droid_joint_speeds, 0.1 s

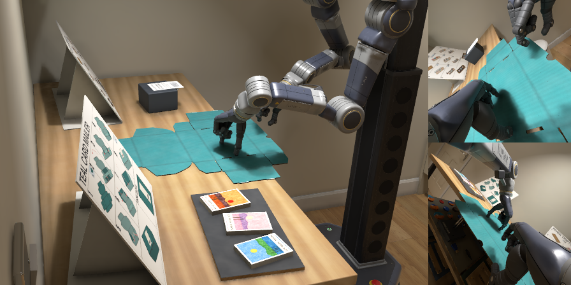R joints -15 -28 -23 114 -32 -25 17, 347 14 871, 45 15 -88, 75 47 47, 34, tips 15 13 111, 15 81 112, 6 43 75, -10 40 66, -21 39 59. L joints 0 23 3 83 34 -90 -80, 499 119 857, 15 3 -99, -20 98 0, 48, tips 14 -3 124, 14 -90 126, 6 -43 74, -10 -40 66, -21 -39 59. Torso joints 629. Base. Camera 970 1481 1544, -27 -86 -43, -96 28 3

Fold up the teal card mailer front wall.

[0.01, 0.00, -0.01, 0.00, -0.01, 0.00, 0.01, 0.64, 0.000, 0.000, 0.000, 0.000, 0.000, 0.000, 0.000, 0.000, 0.000, 0.000, 0.000, 0.000, 0.000, 0.000, 0.000, 0.00, 0.00, 0.00, 0.00, 0.00, 0.00, 0.00, 0.67, -0.002, 0.024, -0.002, -0.002, -0.025, -0.009, 0.000, 0.000, 0.000, 0.000, 0.000, 0.000, 0.000, 0.000, 0.000, 0.000, 0.000, 0.000, 0.00]
